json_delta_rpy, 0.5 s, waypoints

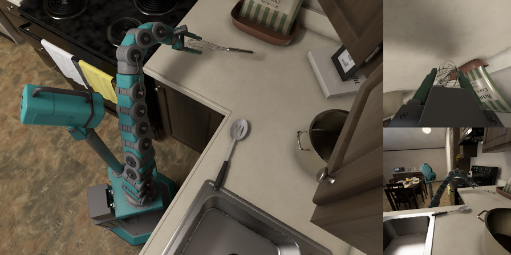R 468 454 993, 78 6 -62, 21 91 36, 52. Camera 240 -348 1961, 10 40 -91, 97 -24 0

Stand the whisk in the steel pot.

{"arm": {"position": {"x": 9.8, "y": -12.9, "z": 19.8}, "rotation": {"roll": 4.6, "pitch": -1.8, "yaw": -2.5}, "grip": 0.54}}
